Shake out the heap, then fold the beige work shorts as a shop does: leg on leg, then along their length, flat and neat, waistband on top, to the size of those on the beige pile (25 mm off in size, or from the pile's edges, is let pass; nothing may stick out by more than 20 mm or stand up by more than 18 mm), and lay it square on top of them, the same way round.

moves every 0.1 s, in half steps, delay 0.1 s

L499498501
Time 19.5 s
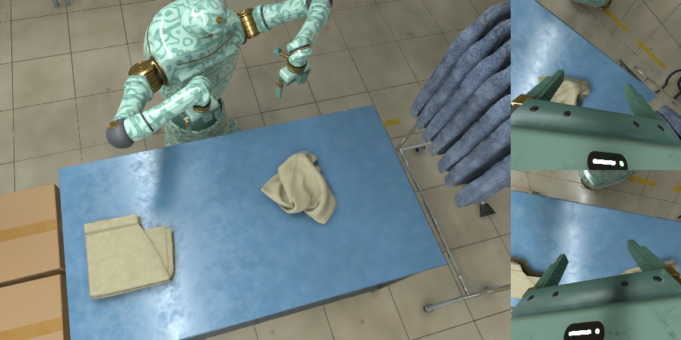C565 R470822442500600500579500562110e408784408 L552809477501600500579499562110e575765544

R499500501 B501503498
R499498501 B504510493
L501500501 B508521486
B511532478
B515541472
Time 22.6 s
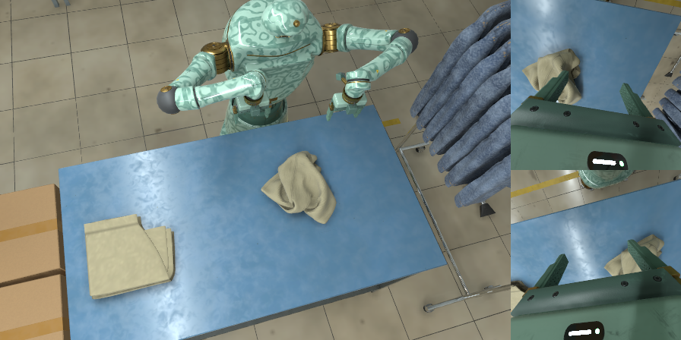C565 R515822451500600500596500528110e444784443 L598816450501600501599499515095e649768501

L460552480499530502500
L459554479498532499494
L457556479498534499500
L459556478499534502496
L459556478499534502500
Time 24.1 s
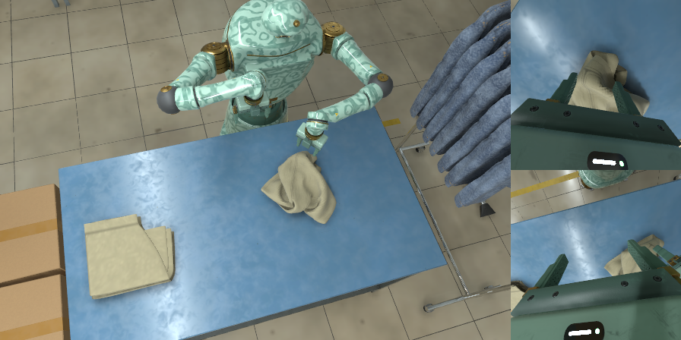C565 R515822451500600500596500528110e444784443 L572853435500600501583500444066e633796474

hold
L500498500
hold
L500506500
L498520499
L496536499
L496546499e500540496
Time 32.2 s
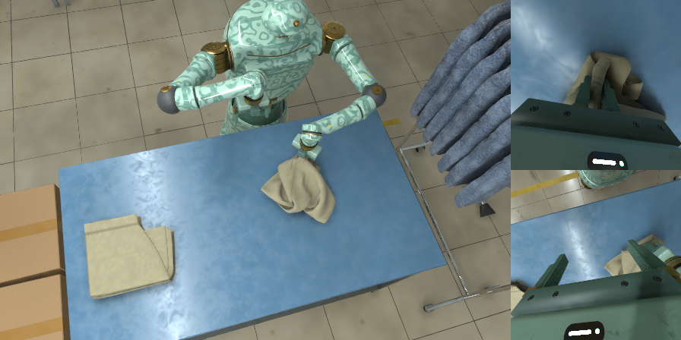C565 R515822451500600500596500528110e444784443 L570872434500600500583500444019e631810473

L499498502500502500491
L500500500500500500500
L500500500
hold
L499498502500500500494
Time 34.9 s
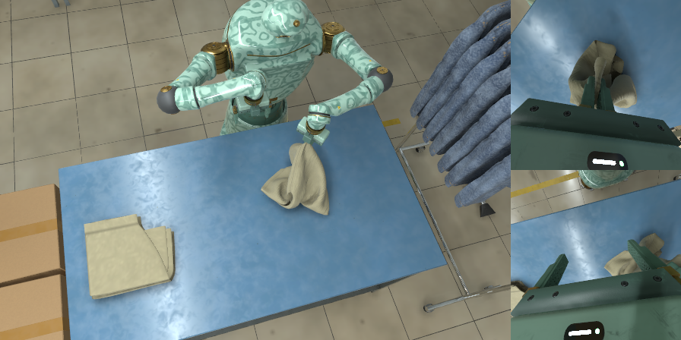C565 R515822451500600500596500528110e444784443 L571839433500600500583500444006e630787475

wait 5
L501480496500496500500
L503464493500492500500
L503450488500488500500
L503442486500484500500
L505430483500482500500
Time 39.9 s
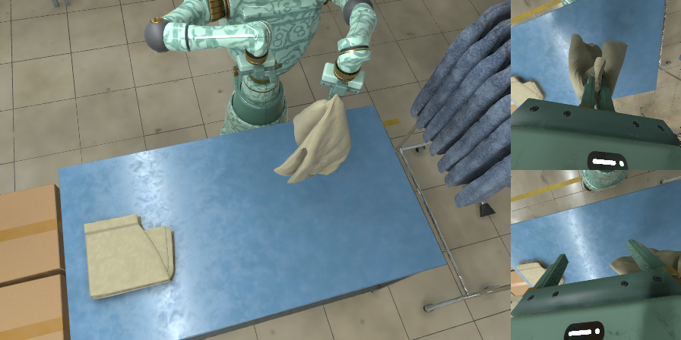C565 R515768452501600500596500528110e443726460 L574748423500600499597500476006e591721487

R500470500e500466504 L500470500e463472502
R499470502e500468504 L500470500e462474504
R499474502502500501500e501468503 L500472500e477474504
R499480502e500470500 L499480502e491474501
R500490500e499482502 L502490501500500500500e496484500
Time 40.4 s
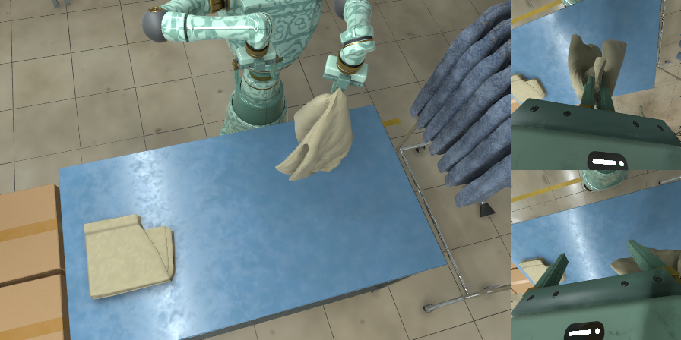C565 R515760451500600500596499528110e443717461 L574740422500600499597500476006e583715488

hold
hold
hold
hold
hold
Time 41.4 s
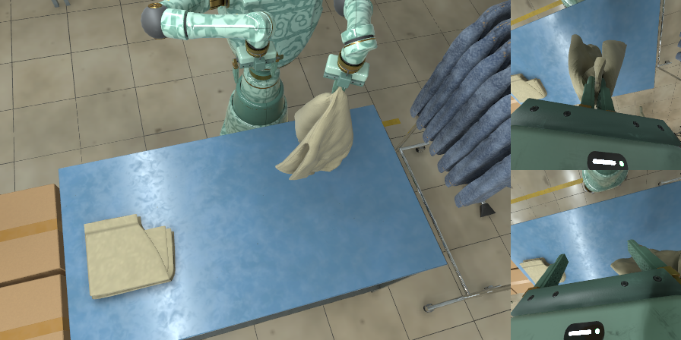C565 R515759451500600501596500528110e443715461 L574739422500600499597500476006e582713489

hold
hold
hold
hold
hold
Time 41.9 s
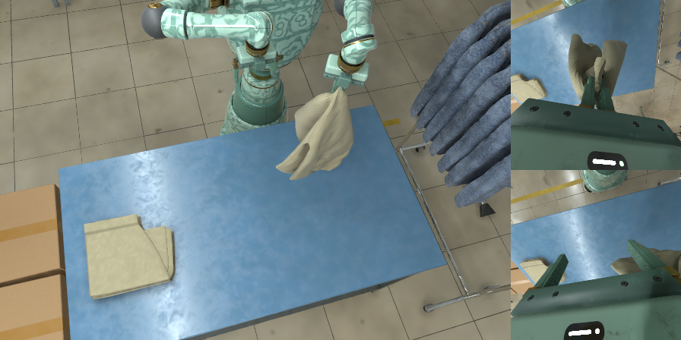C565 R515759451500600501596500528110e443715461 L574739422500600499597500476006e582713489

hold
hold
hold
hold
hold
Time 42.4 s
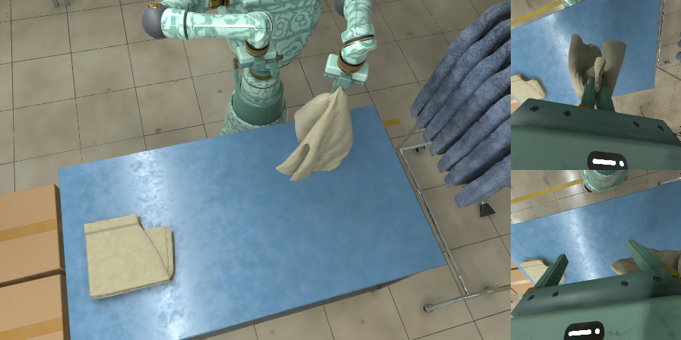C565 R515759451500600501596500528110e443715461 L574739422500600499597500476006e582713489

hold
hold
hold
hold
hold
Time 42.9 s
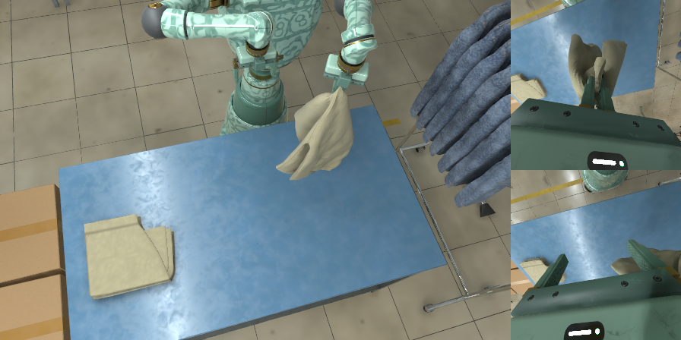C565 R515759451500600501596500528110e443715461 L574739422500600499597500476006e582713489

hold
hold
L499496502e514496501
L497484501491496501500e565484504
L499472504483496504500e599474511
L500460506476494506500e598474519
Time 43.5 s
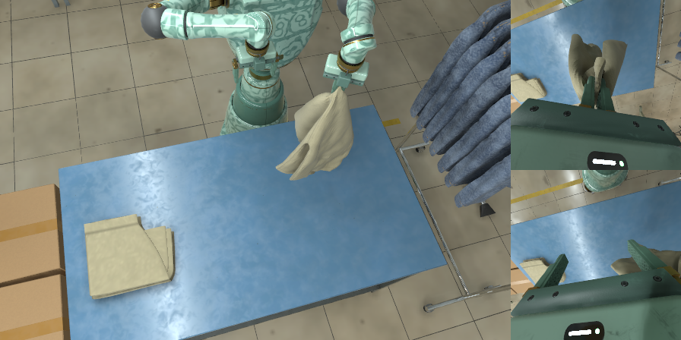C565 R514759451500600501596499528110e443715461 L573738422500600497597499477006e588712489

L497448507467492508500e593472526
L493438506460492508500e584472533
L493442506462492509500
L495494507
L499638508518498498500
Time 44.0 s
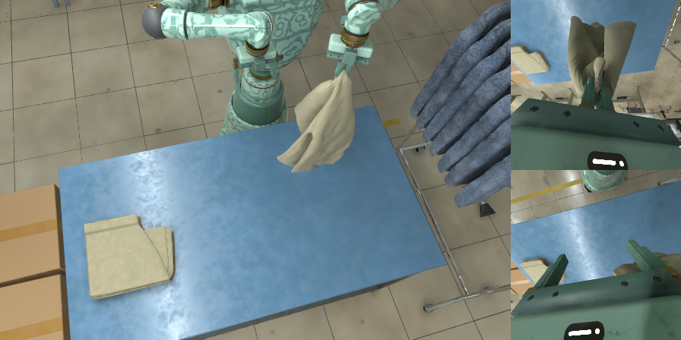C565 R515759451500600501596499528110e443715462 L573726423495595469599499484006e610705496

L501732509543498493500
L502672507534500496500
L499512502500500500500
L497330497459500505500
L498248495438500510500
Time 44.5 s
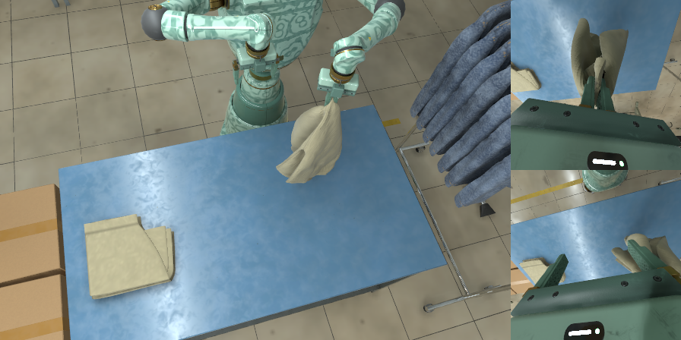C565 R515760450500600501596499528110e443715461 L573757424497599484599500485006e616719491

L498324499457500507500
L500482500496500500500
L503664499539500494500
L502744507559500491500
L500666511541500495500
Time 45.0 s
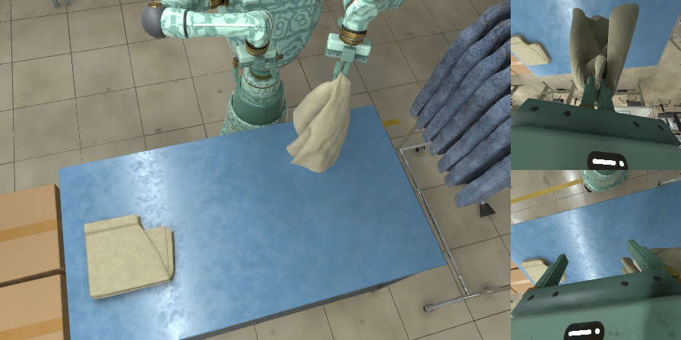C565 R515759452500600501596500528110e443715462 L572737424495595468599500484006e617711495

L500510506504500500500
R499496508 L499332497459498505500
L498252493439498508500
L499324497457500507500
L500482500496500500500
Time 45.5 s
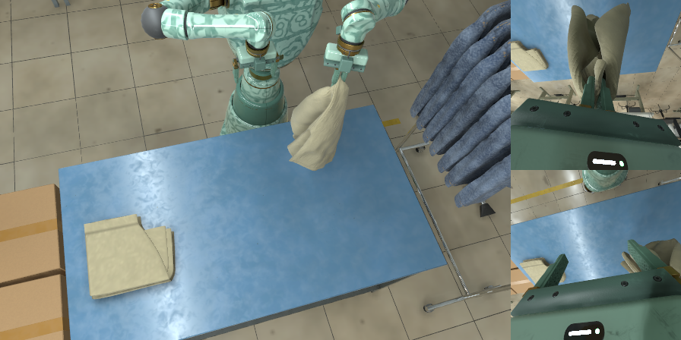C565 R515759451500600501596500528110e443715461 L572730423494593463599500485006e617708496

L502662501539500494500
L502744507559500491500
L500672511541500495500
L499542508
L499460508496500500500
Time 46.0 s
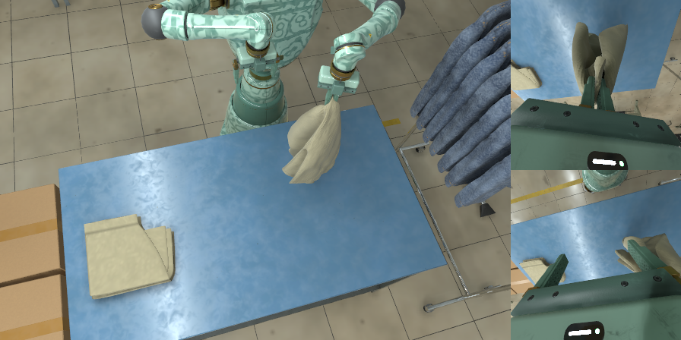C565 R515760450500600501596500528110e443715461 L573759424497599486599500485006e615720490

L500438506493500502500
L500450500496500500500
L499470497
L498486499
L499492502498500499500
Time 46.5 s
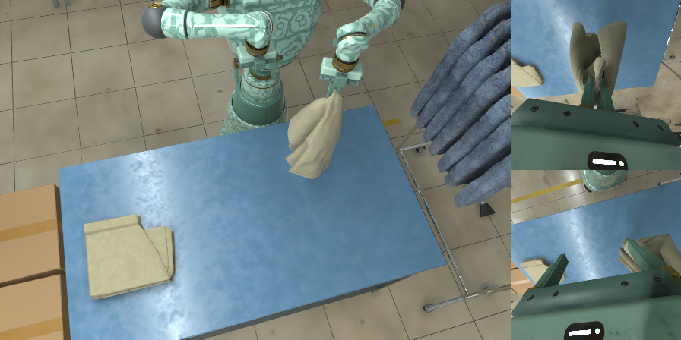C565 R515759451500600501596500528110e443715461 L572749425497599483599500485006e614715491

hold
hold
hold
hold
hold
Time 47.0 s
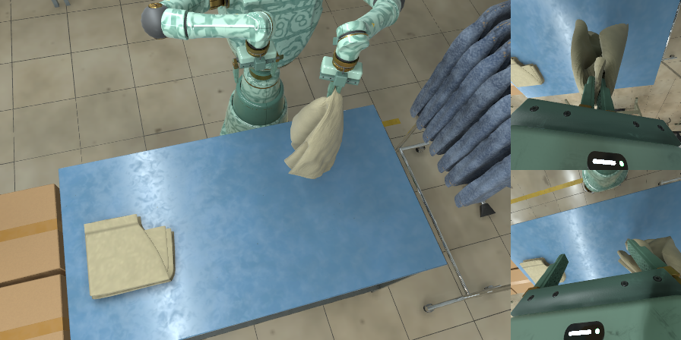C565 R515759451500600501596500528110e443715461 L572749425497598483599500485006e614715491

hold
hold
hold
hold
hold
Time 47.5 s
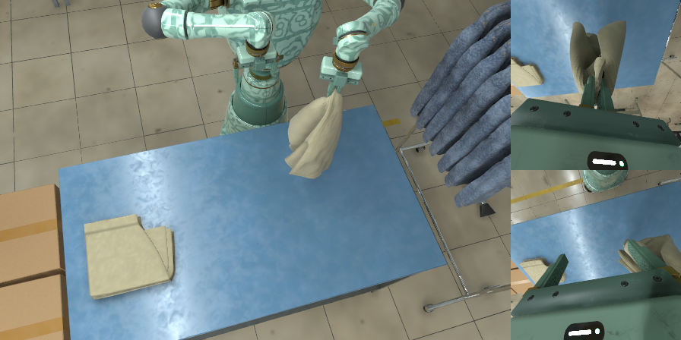C565 R515759451500600501596500528110e443715461 L572749425497598483599500485006e614715491

hold
hold
hold
hold
hold
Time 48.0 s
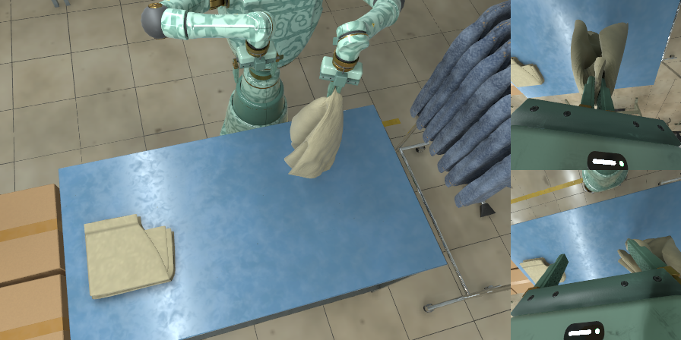C565 R515759451500600501596500528110e443715461 L572749425497598483599500485006e614715491

hold
hold
hold
hold
hold
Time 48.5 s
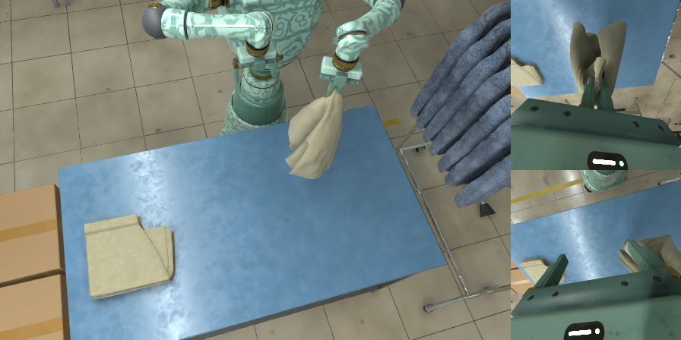C565 R515759451500600501596500528110e443715461 L572749425497598483599500485006e614715491

hold
hold
hold
hold
hold
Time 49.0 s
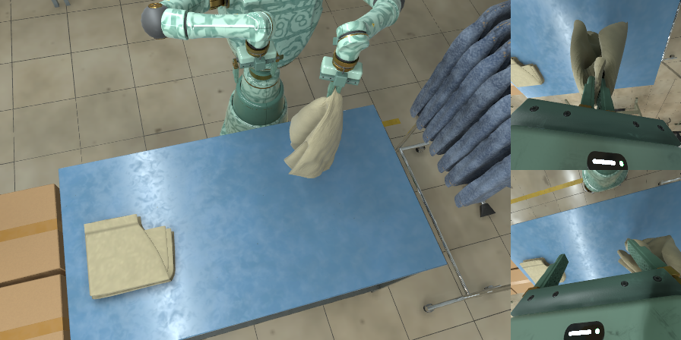C565 R515759451500600501596500528110e443715461 L572749425497598483599500485006e614715491

hold
hold
E498509
E491531
E483559
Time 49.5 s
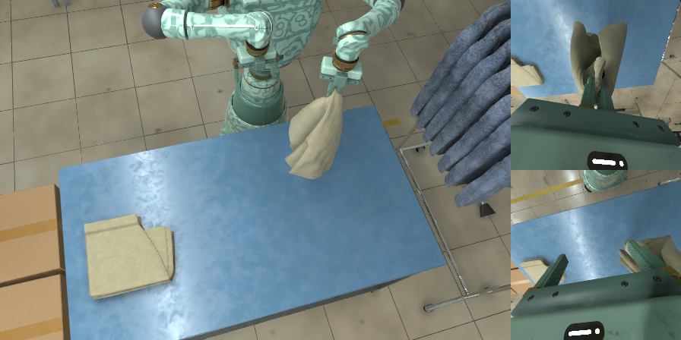C565 R515759451500600501596500528110e443715461 L572749425497598483599500485006e614715491

E478577
E479574
E486550
hold
hold
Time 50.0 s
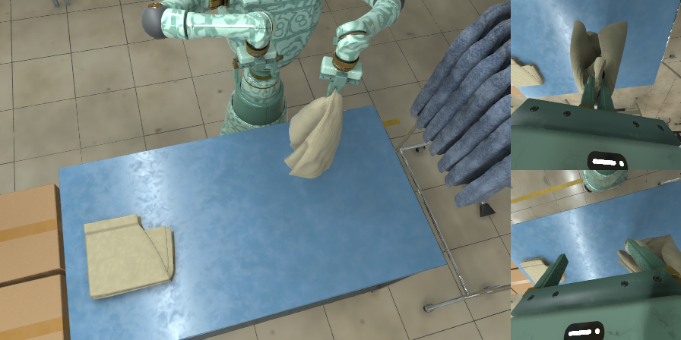C565 R515759451500600501596500528110e443715461 L572749425497598483599500485006e614715491

hold
hold
hold
hold
hold
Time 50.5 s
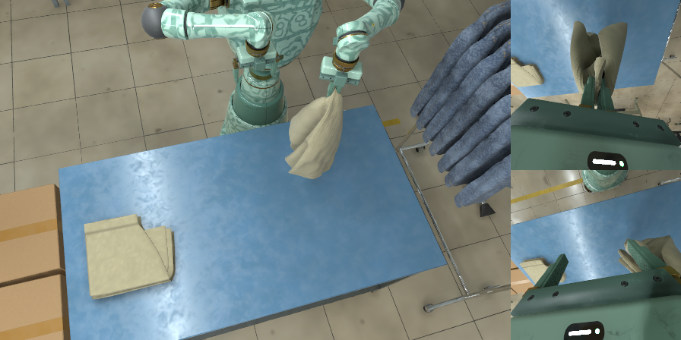C565 R515759451500600501596500528110e443715461 L572749425497598483599500485006e614715491

hold
hold
hold
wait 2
L501496504501496502500
L501498504505494505500
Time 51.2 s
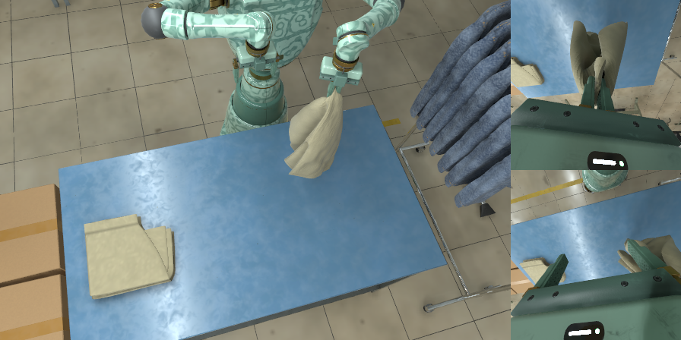C565 R515759451500600501596500528110e443715461 L572749425497598483599500485006e614715491

L499498504508490508500
L497498503507490510500
L499496504507488510500
L500498506509488511500
L498498506509486513500
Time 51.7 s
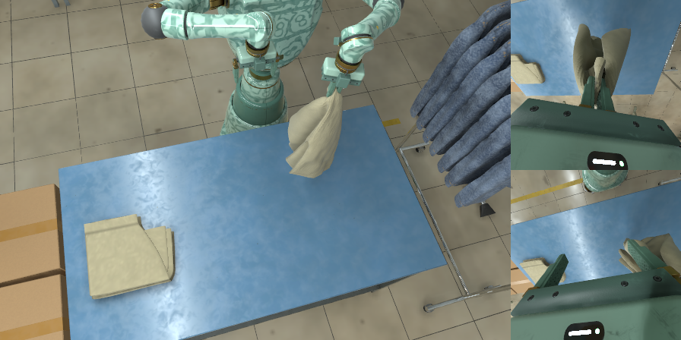C565 R515759451500600501596500528110e443715461 L572749425491599488599508493006e613715491

L498498506511484513500
L498498506513484514500
L498498506513484514500
L498496506512484516500e504514495
L498496506512482516500
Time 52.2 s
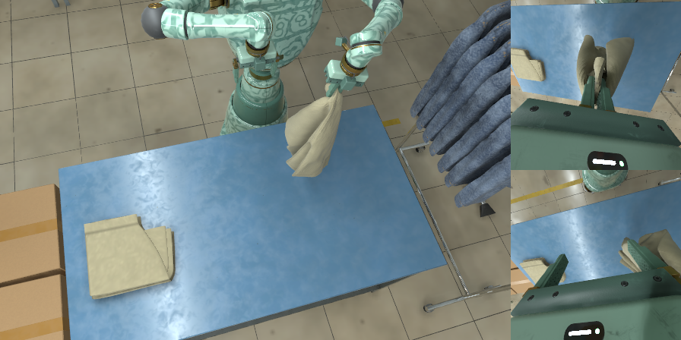C565 R515759451500600501596500528110e443715461 L572749427480598497598520508006e613716491

L498498506514482516500e504524493
L498496506514480518500
L498498506516480519500e508526494
L498496506516480519500
L496496505516480519500e509528496
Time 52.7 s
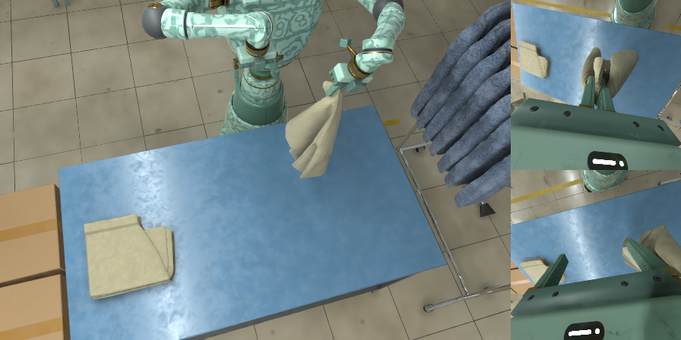C565 R515759451500600501596500528110e443715461 L571749428465593504590533528006e615722489

L496494505516478519500
L499496504516478519500e515528500
L499496504517478519500
L499496504517478519500e515532500
L498494506517478521500
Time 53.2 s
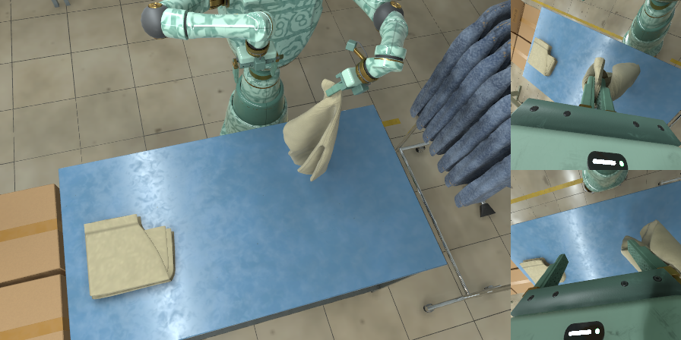C565 R515759451500600501596500528110e443715461 L571748429447585509576542550006e618728489

L498494506517478521500e518536501
L499494504517476521500
L497496503517476519500e518540503
L499494504517478519500
L499494502517478521500
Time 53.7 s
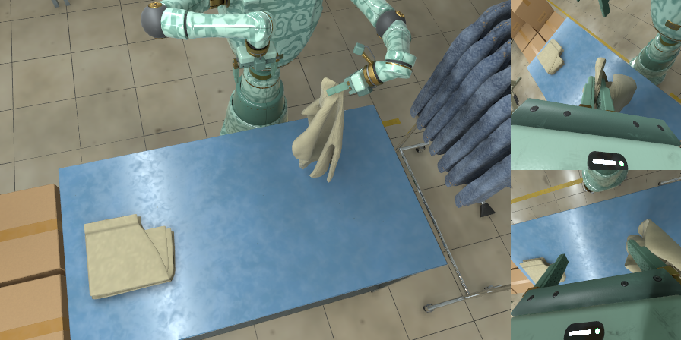C565 R515759451500600501596500528110e443715461 L570747430431572508555544571006e623738489

L499492502517478521500
L499494504517478521500e520540510
L499494502515478521500
L500496500516478519500
L499494502517478519500
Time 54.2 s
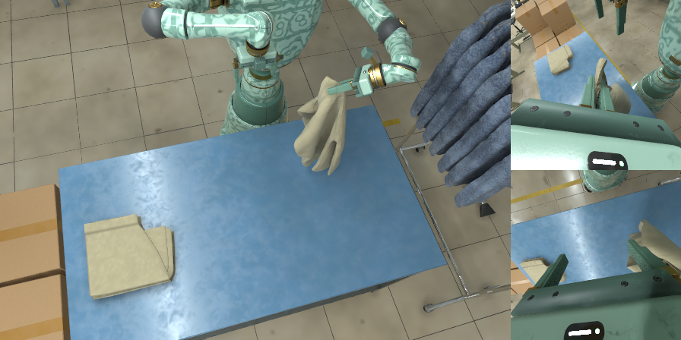C565 R515759451500600501596500528110e443715461 L570746430417556503530540586006e629747492

L501494502516478519500
L501494502516480519500
L500494500516480519500
L500494500514480518500
L502494501514482516500
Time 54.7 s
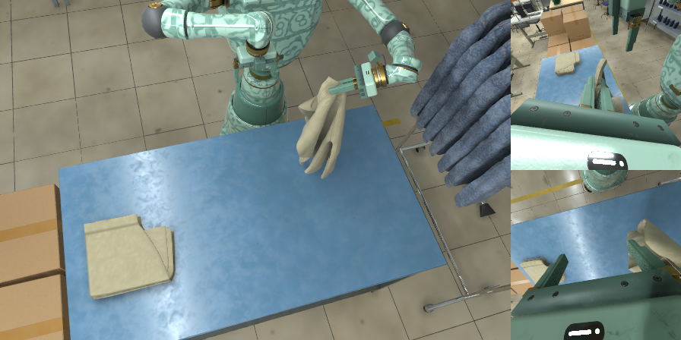C565 R515759451500600501596500528110e443715461 L570745430409542493506530595006e635755497

L502494501514482516500
L500496500514482516500
L502496501512484516500
L502494501510484515500
L502496501511484513500
